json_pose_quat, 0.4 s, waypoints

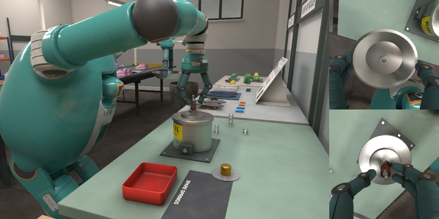R 450 -74 168, -1 0 -100, -92 -39 1, 29, tips 0 -24 146, 12 23 147, -12 23 146. L 341 135 239, -2 0 -100, 0 -100 0, 114, tips 0 66 146, 12 -65 148, -12 -65 147. Base. Camera 440 -880 333, -10 97 -24, 99 11 -1
{"right": {"position": [0.450, -0.074, 0.168], "rotation": [0.003, 0.834, -0.552, -0.002], "gripper": 0.029, "thumb": [0.000, -0.024, 0.146], "index": [0.012, 0.023, 0.147], "middle": [-0.012, 0.023, 0.146]}, "left": {"position": [0.341, 0.135, 0.239], "rotation": [0.000, -1.000, -0.001, 0.008], "gripper": 0.114, "thumb": [0.000, 0.066, 0.146], "index": [0.012, -0.065, 0.148], "middle": [-0.012, -0.065, 0.147]}, "base": [0.000, 0.000, 0.000]}

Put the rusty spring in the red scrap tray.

{"right": {"rotation": [0.006, 0.834, -0.551, -0.001], "gripper": 0.019, "thumb": [0.000, -0.018, 0.146], "index": [0.012, 0.018, 0.147], "middle": [-0.012, 0.018, 0.146]}, "left": {"rotation": [-0.001, -1.000, 0.000, 0.000], "gripper": 0.099, "thumb": [0.000, 0.054, 0.149], "index": [0.012, -0.055, 0.150], "middle": [-0.012, -0.055, 0.149]}}
